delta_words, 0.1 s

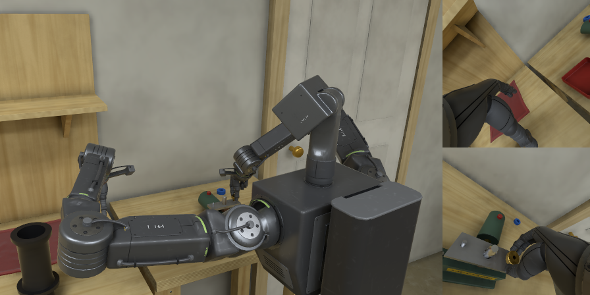R 70 674 1342, 0 100 0, -15 0 99, 23, tips 13 22 105, 20 57 106, 5 58 105, -8 34 56, -18 33 50. L -316 566 1045, 0 100 0, 47 0 -88, 81, tips 13 11 103, 20 -89 104, 5 -90 105, -8 -34 56, -18 -33 50. Base. Camera 777, 1 35 94, 100 -3 0

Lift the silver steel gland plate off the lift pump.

R right 0 ccw 1 close 16t499500500i500498500m500495500r500500500l501500499 L right 0t500500500i500500500m500500500r500500500l500500499 B500500500
